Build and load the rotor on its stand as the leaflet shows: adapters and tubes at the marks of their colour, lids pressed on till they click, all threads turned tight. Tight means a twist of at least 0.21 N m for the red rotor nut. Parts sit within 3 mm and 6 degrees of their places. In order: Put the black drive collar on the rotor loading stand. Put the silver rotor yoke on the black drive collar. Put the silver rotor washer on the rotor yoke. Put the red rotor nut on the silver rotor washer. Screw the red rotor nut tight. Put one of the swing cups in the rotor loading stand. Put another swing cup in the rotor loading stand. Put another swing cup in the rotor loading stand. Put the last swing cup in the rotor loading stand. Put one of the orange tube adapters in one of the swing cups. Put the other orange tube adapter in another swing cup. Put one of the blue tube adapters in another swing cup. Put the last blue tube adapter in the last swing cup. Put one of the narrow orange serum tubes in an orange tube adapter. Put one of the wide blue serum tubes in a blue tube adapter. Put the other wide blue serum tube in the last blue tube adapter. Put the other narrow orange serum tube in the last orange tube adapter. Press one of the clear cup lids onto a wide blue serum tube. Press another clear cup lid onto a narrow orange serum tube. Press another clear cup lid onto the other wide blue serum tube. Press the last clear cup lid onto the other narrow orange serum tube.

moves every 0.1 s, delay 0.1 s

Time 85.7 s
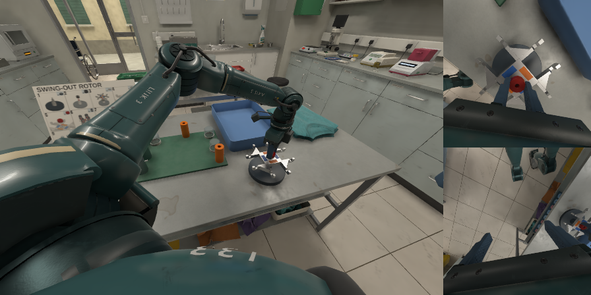C541 R584541271501600500418501557110e613498203 L544597351500600500569500572029e473520337 E535541

L500500501500554501500
L500500501500554501500
L500500501500553501500e501504501
L501500501500553501500
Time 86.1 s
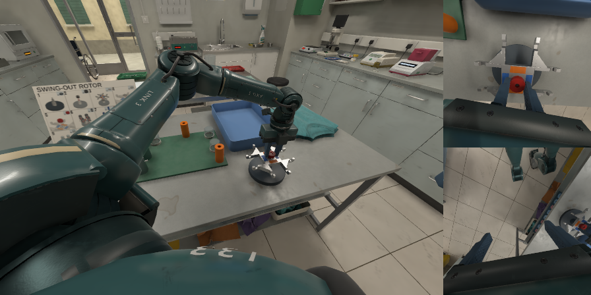C541 R584541271501600500418501557110e613498203 L544597351501600500600499503029e471523338 E535541

L501500501500553502500
L501500501501554502500
L501500501501553501500
L501500501501553501500
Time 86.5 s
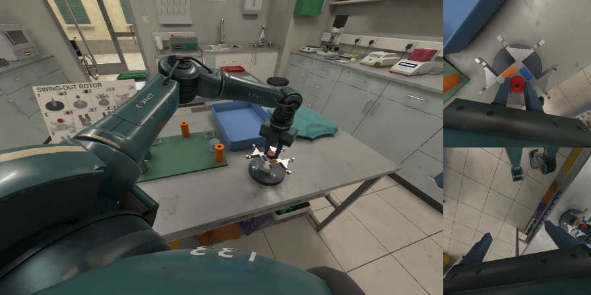C541 R584541271501600500418501557110e613498203 L543597351500600500573499431029e471525339 E535541

L501500501501554501500
L501500501501554501500
L501500501501554501500e502502500
L501500501501554501500
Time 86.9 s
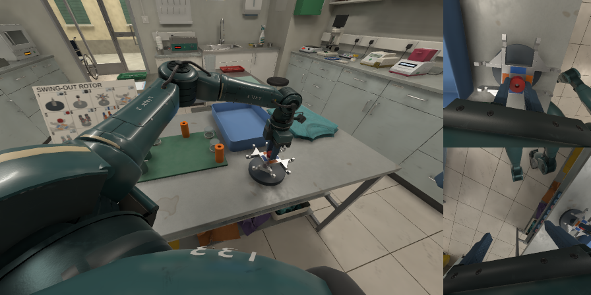C541 R584541271501600500418501557110e613498203 L543597351500600500503500400029e470528339 E535541

L501500500501554500500
L501500500500553500500
L501500500500553501500
L501500500500553501500
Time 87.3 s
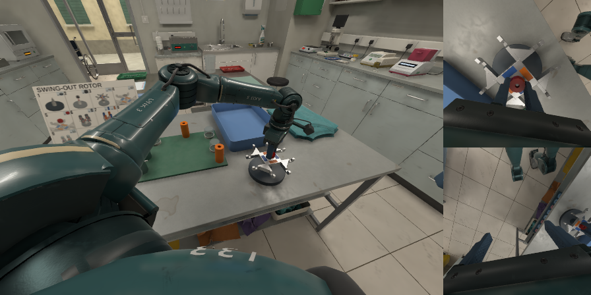C541 R584541271501600500418501557110e613498203 L543597351500600500438500421029e470529339 E535541

L501500500500553500500e501501500
L501500500500553501500
L501500500500552501500
L501500500500553501500
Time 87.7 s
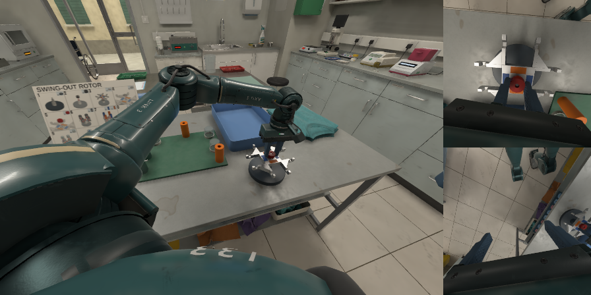C541 R584541271501600500418501557110e613498203 L543597351500600500401500488029e470530340 E535541

L500500500500553501500
L500500500500553501500
L500500500500551501500
L500500500500542501500e502498499
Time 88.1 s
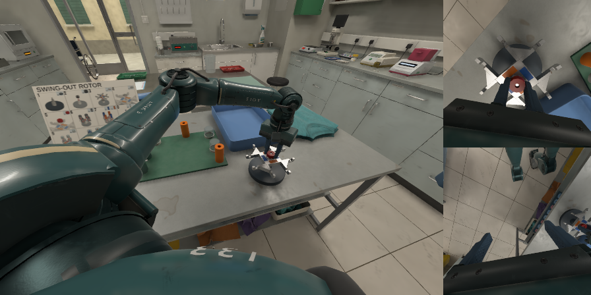C541 R584541271501600500418501557110e613498203 L544597351500600500428500569029e469532340 E535541

L500500500500531501500
L500500500501517501500
hold
hold
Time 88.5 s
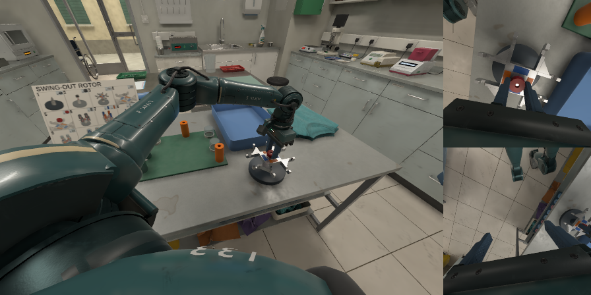C541 R584540271501600500418501557110e613498203 L544596351501600500467500594029e469531340 E535541

L500500500501500501513
hold
hold
hold
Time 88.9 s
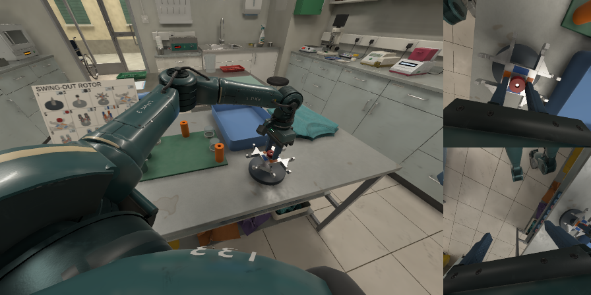C541 R584540271501600500418501557110e613498203 L544597351500600500467500594040e470531340 E535541

L500500500500498500500
L500500500500489500500
L500500501500478500500
L500500500500464500500
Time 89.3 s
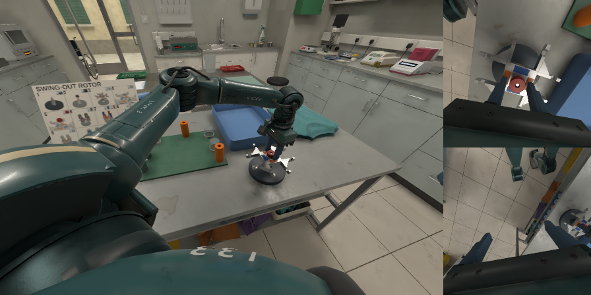C541 R584540271501600500418501557110e613498203 L544597351500600500461499592042e470531340 E535541

L500500500500453499500
L500500500500449499500
L500500500500447500500
L500500500500447500500
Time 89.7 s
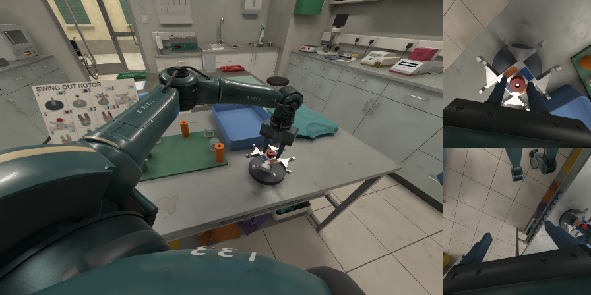C541 R584540271501600500418501557110e613498203 L544596351500600500414500551042e470531340 E535541

L500500500500448500500e500493499
L499500500500458500500
L500500500501470500500
L500501500501484500500
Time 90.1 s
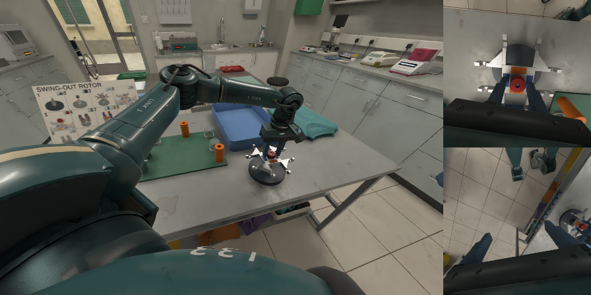C541 R584541271501600500418501557110e613498203 L544597351499600500401499487042e471529339 E535541

L500500500500494499500
hold
L500500500500500500460
L500500500500500500460
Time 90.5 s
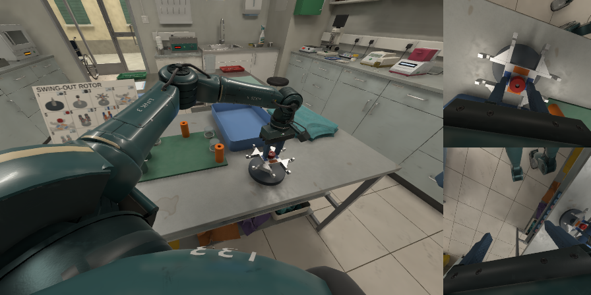C541 R584541271501600500418501557110e613498203 L544597351500600500406500467042e470529339 E535541

L500500500500500500460
hold
hold
hold
L500500500500500500467
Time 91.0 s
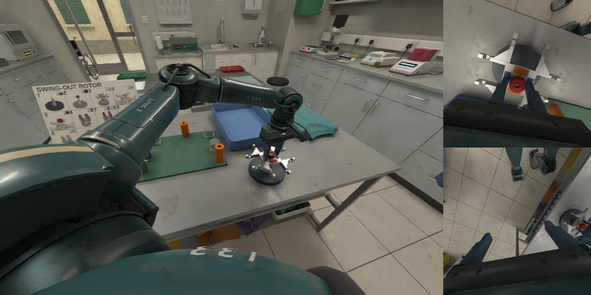C541 R584541271501600500418501557110e613498203 L544597351500600500406500467033e470529339 E535541

hold
L501500500500503500500
L501500500500519500500
L501500500500536500500
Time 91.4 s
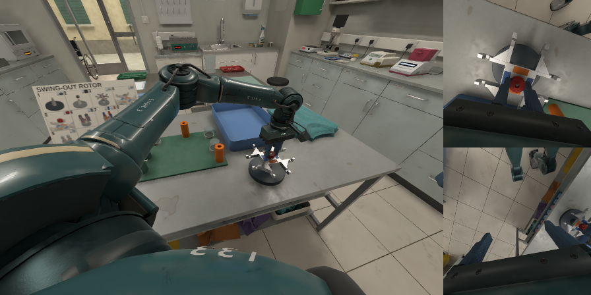C541 R584541271501600500418501557110e613498203 L543597351500600500405500468029e470529339 E535541

L501500500500544500500
L501500500500543501500
L500500500500528501500
hold
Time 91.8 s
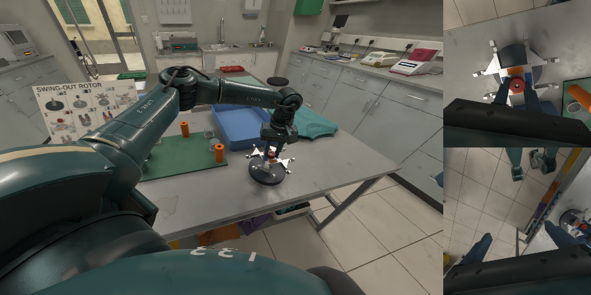C541 R584541271501600500418501557110e613498203 L544597351500600500401500516029e470531340 E535541

hold
hold
L501500500500517501500
L501500500500530501500
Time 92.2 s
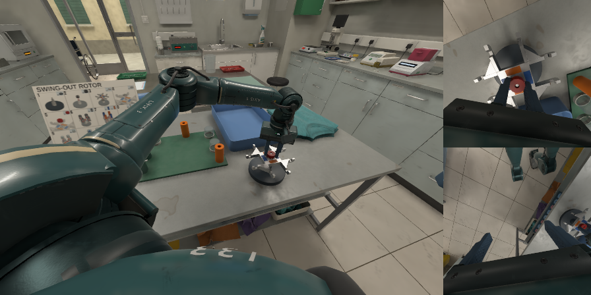C541 R584541271501600500418501557110e613498203 L543597351500600500405500531029e470531340 E535541

L500500500500522501500
L500500500500510501500
hold
hold
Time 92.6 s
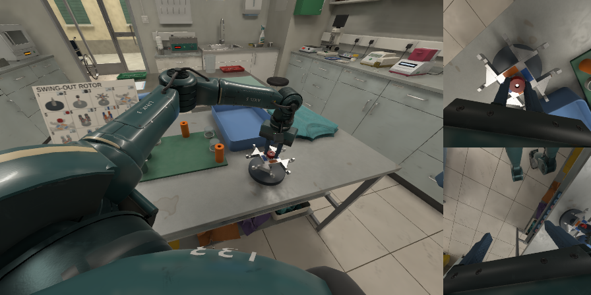C541 R584541271501600500418501557110e613498203 L543597351500600500417500555029e470532340 E535541

L500499500500502500512
hold
hold
L500500500
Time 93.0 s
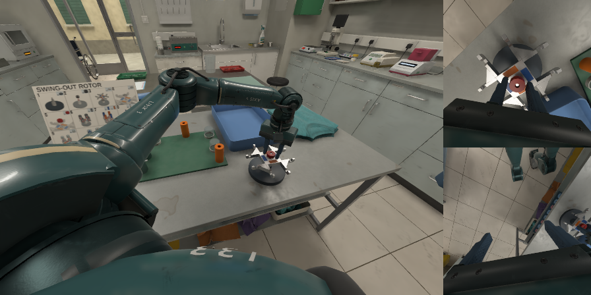C541 R584541271501600500418501557110e613498203 L544597351500600500418500557041e469532340 E535541

hold
hold
L499490500500499500500
L495480500500497500500
L480476500500491500500
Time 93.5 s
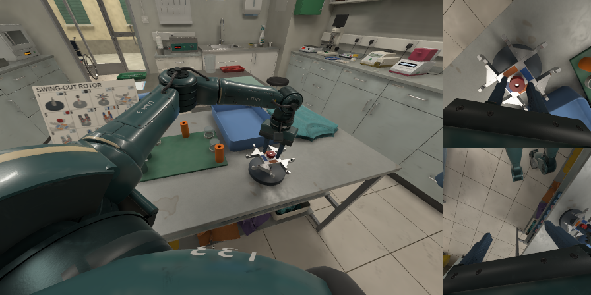C541 R584541271501600500418501557110e613498203 L543596351500600500418500557041e469531340 E535541

L462479500500485500500
L450484500500482500500e450487503
L446489499500482500523e447490500
L445493499499482500500e447496497
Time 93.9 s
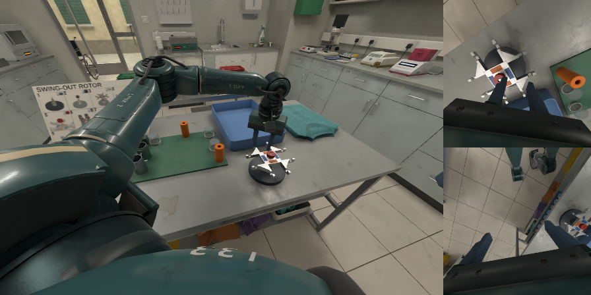C541 R584541271501600500418501557110e613498203 L532587351500600501410500543041e455525341 E535541

L444495500499481500500e446500493
L444496500499481501500
L445497499500481501500
L445498499500481500500
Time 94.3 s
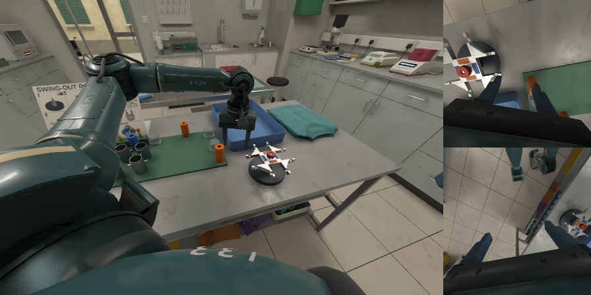C541 R584541271501600500418501557110e613498203 L509584351501600501401501517063e431525338 E535541

L444499499499481500500
L444500500499481500500
L444500500500481501500
L445500500500482501500
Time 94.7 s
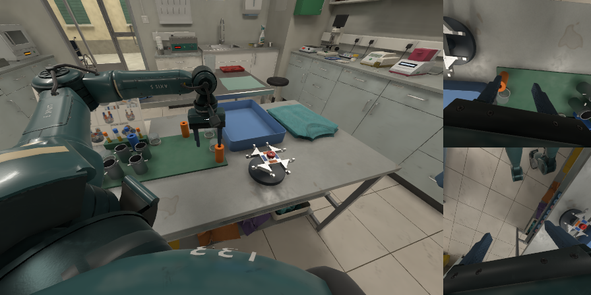C541 R584541271501600500418501557110e613498203 L482583350501600500401501485064e409530328 E535541

L445501499500482500500
L444502499500481500500
L444503500500481501500
L446504500499482501500
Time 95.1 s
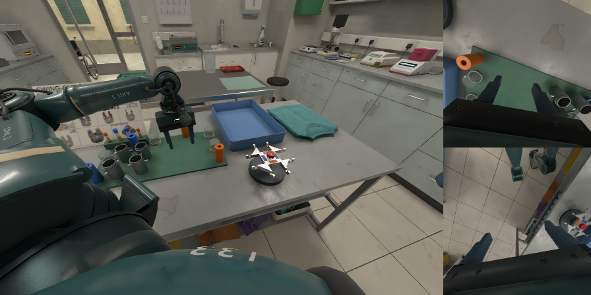C541 R584541271501600500418501557110e613498203 L458584350501600501409501458064e392538313 E535541

L445505500499482501500e479520464
L445506499500482500500e483522464
L446508499500481500500
L447512499500481501500
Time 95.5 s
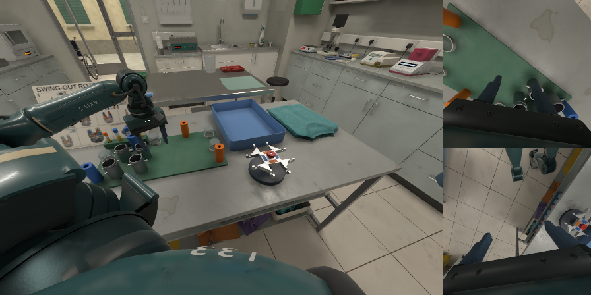C541 R584541271501600500418501557110e613498203 L437585350501600500422501438064e382546297 E535541

L452517500500483501500
L469520500500489500500e494499481
L485520500500494501500
L496512500
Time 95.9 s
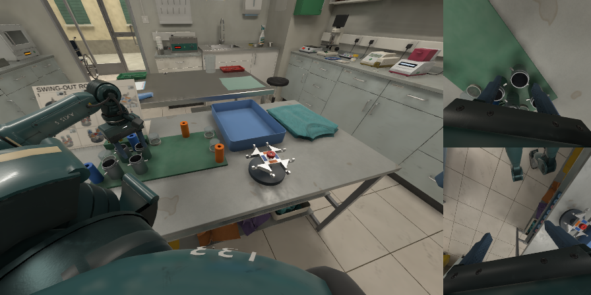C541 R584541271501600500418501557110e613498203 L415592350501600500441501419064e378549285 E535541

L500504500
L500501500
hold
L500501500
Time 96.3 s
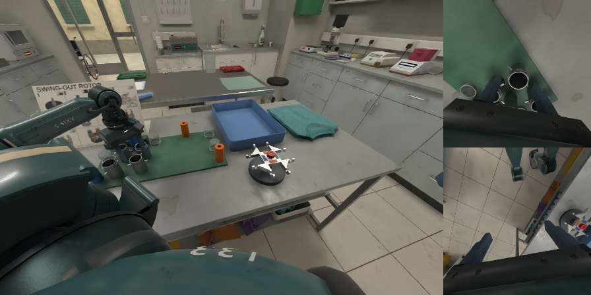C541 R584541271501600500418501557110e613498203 L414596350500600500443500418064e378549284 E535541

L499507499500499499500
L498514499
L498516499
L499514500
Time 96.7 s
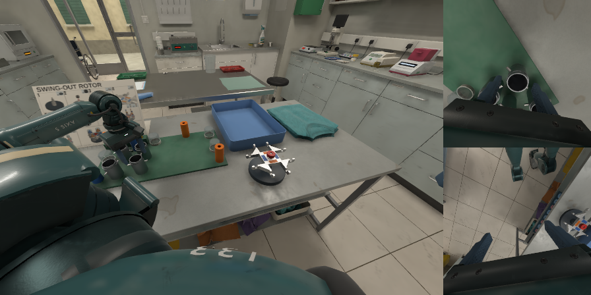C541 R584541271501600500418501557110e613498203 L413600349501600500444501417064e378549283 E535541

L500509500
L500505500
hold
hold
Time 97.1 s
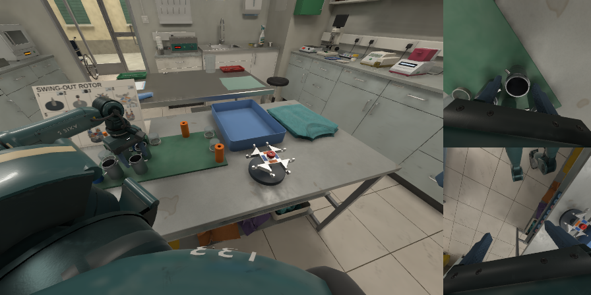C541 R584541271501600500418501557110e613498203 L413603349501600500444501417064e377548282 E535541

L500500500500500500460
L500500500500500500460
L500500500500500500460
L500500500500500500460
